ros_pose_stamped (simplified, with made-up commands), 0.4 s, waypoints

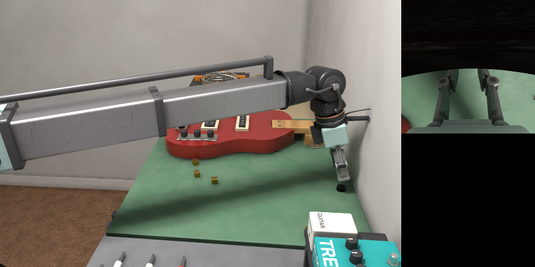R 446 -905 57, 0 -27 -96, -100 -2 0, 33. Base. Camera -322 -708 526, 88 16 -44, 16 -99 -5
pose: {position: {x: 0.4455, y: -0.9054, z: 0.0565}, orientation: {x: 0.708, y: -0.692, z: 0.098, w: 0.097}}
gripper: {position: 0.0329}
base: {forward: 0.0000, left: 0.0000, turn_left: 0.000}

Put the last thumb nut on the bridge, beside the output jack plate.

pose: {position: {x: 0.4450, y: -0.9074, z: 0.0205}, orientation: {x: 0.694, y: -0.707, z: 0.098, w: 0.100}}
